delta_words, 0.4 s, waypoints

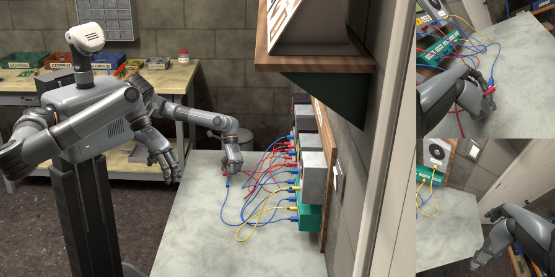R -155 661 1124, 0 100 0, 73 0 -68, 96, tips 17 -13 122, 29 106 123, 6 107 125, -18 107 121. L 60 977 1596, -19 98 -11, -42 2 91, 0, tips 27 -33 107, 25 -56 109, 6 -44 65, -13 -41 58. Base. Camera 1002, -1 45 89, 100 3 0

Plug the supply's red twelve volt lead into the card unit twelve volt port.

R left 1 tipaway 0 L right 14 up 94 away 8 tipaway 7 ccw 22 tipleft 7 close 1t501482491i499517487m500500500r500500500 B500500500
